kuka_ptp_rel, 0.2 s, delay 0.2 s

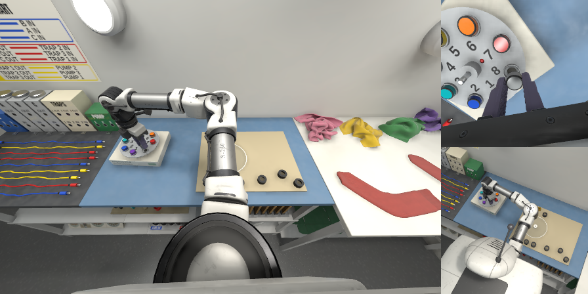R joints 8 98 -93 89 -81 87 -68, 691 331 106, 0 -1 -100, -53 -85 1, 24. Torso joints 634. Base. Head -2 50. Camera 247 -2 601, 64 -2 -76, -3 -100 0

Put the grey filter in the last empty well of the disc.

PTP_REL {A1 -0.13, A2 -0.03, A3 -0.03, A4 -0.12, A5 -0.01, A6 -0.02, A7 0.01}
GRIP(18.4)
